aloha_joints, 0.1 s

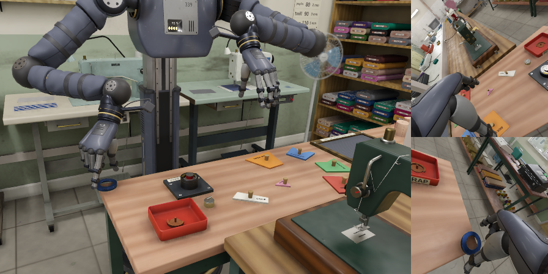R joints 5 51 -34 119 6 -87 88, 427 -331 33, 1 -1 -100, 74 -68 1, 58, tips 15 -4 124, 15 95 127, 7 43 74, -10 40 66, -22 39 59. L joints 66 34 -75 126 37 -98 81, 465 76 213, 0 0 -100, -100 0 0, 96, tips 15 12 123, 21 -106 124, 4 -106 125, -13 -107 122, -28 -104 102. Torso joints 752. Camera 1187 -439 434, -83 43 -36, 44 90 4
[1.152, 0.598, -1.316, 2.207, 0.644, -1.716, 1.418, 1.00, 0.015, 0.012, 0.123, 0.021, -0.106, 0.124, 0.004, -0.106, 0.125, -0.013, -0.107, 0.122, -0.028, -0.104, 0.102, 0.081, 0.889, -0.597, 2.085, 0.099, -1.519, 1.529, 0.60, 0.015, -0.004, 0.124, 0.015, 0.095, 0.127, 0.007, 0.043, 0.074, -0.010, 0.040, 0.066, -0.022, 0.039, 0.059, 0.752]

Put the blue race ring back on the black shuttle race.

[1.152, 0.598, -1.316, 2.207, 0.644, -1.716, 1.418, 1.00, 0.015, 0.012, 0.123, 0.021, -0.106, 0.124, 0.004, -0.106, 0.125, -0.013, -0.107, 0.122, -0.028, -0.104, 0.102, 0.080, 0.888, -0.598, 2.082, 0.097, -1.516, 1.529, 0.50, 0.015, 0.004, 0.125, 0.015, 0.090, 0.125, 0.007, 0.043, 0.074, -0.010, 0.041, 0.065, -0.022, 0.039, 0.060, 0.752]
